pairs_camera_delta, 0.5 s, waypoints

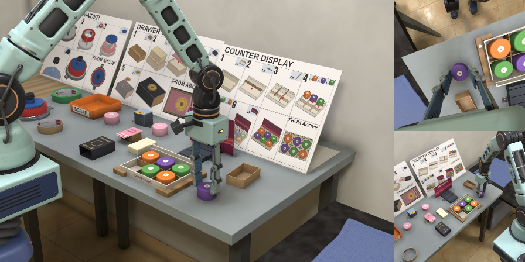R 24 127 1449, 1 92 40, -70 -28 65, 48. Base. Camera 739, 0 -92 -40

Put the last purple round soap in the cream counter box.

position x=-9 y=-43 z=-13 rotation rx=+0.0 ry=+1.6 rz=+0.7 grip=-10 | base forward=+0 left=+0 turn_left=+0.0
